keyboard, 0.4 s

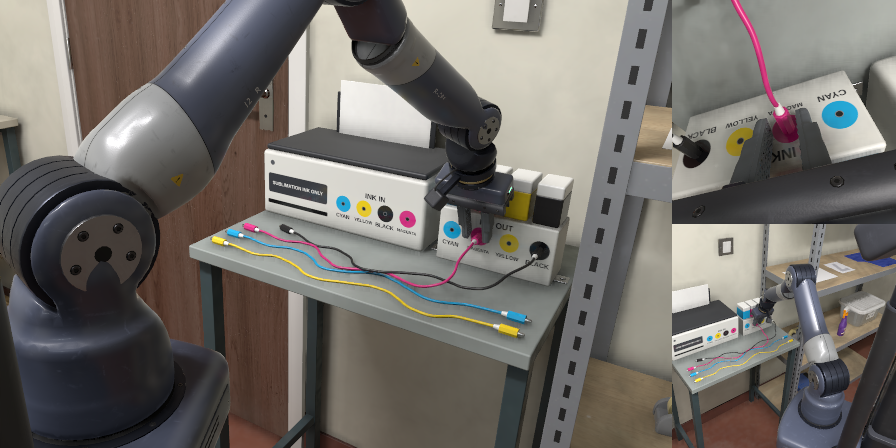R 245 383 928, 23 90 36, -84 0 54, 24. Camera 458, 1 38 93, 100 -3 0

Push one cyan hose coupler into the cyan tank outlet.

> r28 s20 e16
